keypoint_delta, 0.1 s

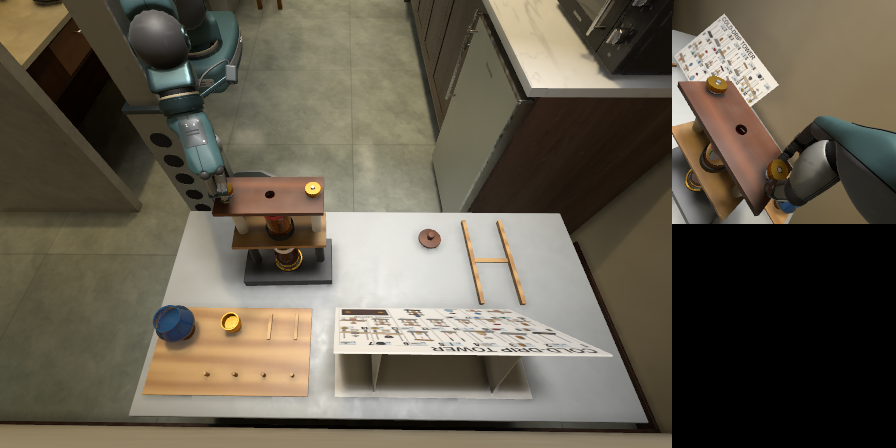R -204 461 364, 0 100 -1, 30 -1 -95, 17, tips 15 24 125, 15 68 126, 6 44 70. Base. Camera 787, 0 85 53, 100 1 0

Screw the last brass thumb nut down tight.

R500500500498500504501500495t490501499i511499499m500500500 B500500500
